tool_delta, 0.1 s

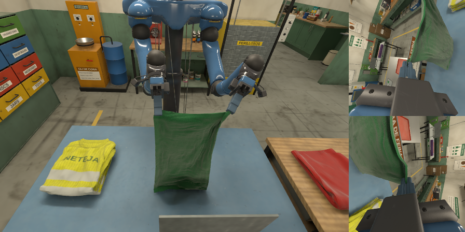R -42 381 463, 9 57 -82, 3 -82 -57, 4. L 227 361 473, -47 50 -73, -3 82 58, 2. Base. Camera 1690, 3 65 76, 100 -5 0

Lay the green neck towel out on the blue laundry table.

R501484504500499501502 L497516503500500500498 B500500500
